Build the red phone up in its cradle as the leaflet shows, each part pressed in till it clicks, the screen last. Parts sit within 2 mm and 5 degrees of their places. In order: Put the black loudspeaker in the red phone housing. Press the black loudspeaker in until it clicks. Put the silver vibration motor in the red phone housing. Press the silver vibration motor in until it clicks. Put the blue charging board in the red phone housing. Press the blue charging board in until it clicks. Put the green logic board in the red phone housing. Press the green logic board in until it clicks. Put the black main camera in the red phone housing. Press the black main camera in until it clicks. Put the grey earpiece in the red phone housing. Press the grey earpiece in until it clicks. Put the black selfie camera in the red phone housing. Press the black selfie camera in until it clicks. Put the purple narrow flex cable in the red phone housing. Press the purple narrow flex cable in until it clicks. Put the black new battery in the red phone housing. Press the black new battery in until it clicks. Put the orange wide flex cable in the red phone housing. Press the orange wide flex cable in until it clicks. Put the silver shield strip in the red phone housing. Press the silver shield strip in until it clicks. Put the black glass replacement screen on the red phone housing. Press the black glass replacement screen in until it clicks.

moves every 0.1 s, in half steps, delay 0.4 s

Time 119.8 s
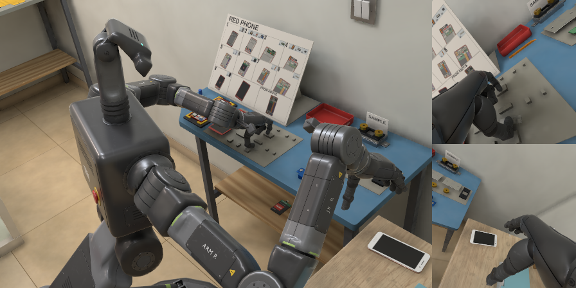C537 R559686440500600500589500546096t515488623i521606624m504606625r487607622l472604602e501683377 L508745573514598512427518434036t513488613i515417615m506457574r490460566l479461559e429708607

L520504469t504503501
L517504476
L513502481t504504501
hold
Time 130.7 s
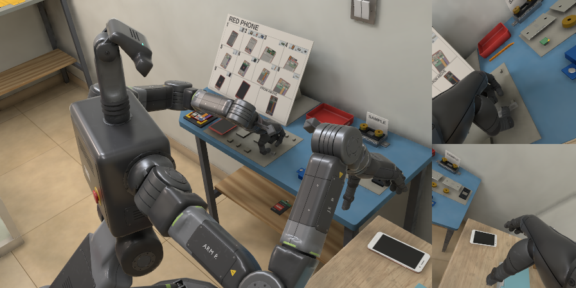C537 R559686440500600500589500546096t515488623i521606624m504606625r487607622l472604602e501683377 L516747561500600500425500433012t517472606i517433608m506457574r490460566l479461560e441709600

L498506499
L497506501
L496508501
L497510501
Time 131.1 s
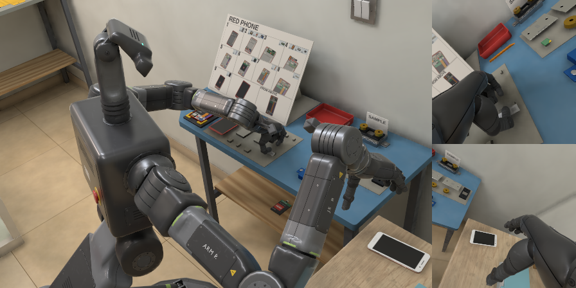C537 R559686440500600500589500546096t515488623i521606624m504606625r487607622l472604602e501683377 L517747562500600500426500433012t517472606i517433608m506457574r490460566l479461560e441709600

L497510501t501501502
Lt501502503
hold
hold
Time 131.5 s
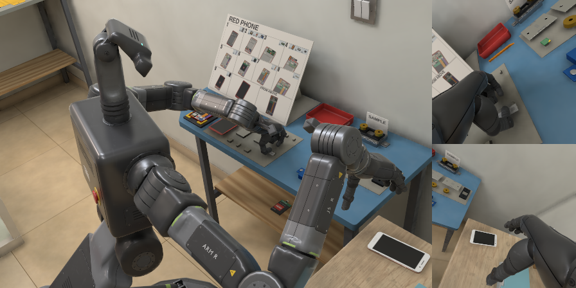C537 R559686440500600500589500546096t515488623i521606624m504606625r487607622l472604602e501683377 L517747562500600500425500433012t517472605i517433608m506457574r490460566l479461560e441709600

L497506501506500494500t501503504
L497504501513500488500
L497504501513500488500
L499506504510500491500
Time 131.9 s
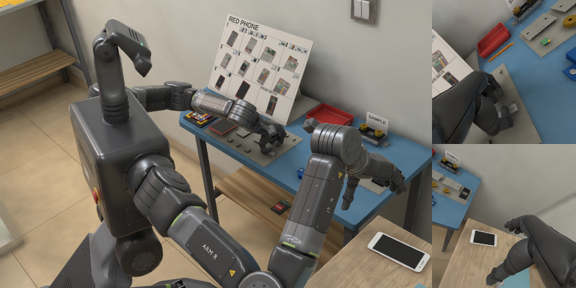C537 R559686440500600500589500546096t515488623i521606624m504606625r487607622l472604602e501683377 L517747562500600500425500433011t517471605i517433608m506457574r490460566l479461560e441709600

L502506505505500493500t502503503
L504508508
L506508508
L507510511
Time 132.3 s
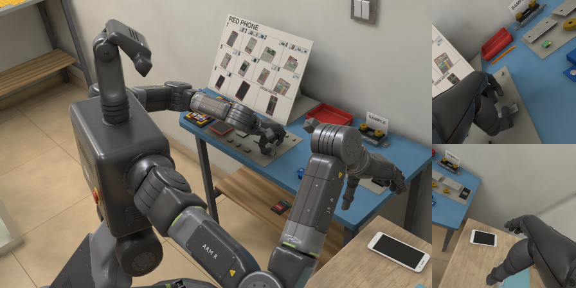C537 R559686440500600500589500546096t515488623i521606624m504606625r487607622l472604602e501683377 L517747562507600507426510434012t517472606i517433608m506457574r490460566l479461560e440710600

hold
L504512508502498501500
Lt501500501
hold
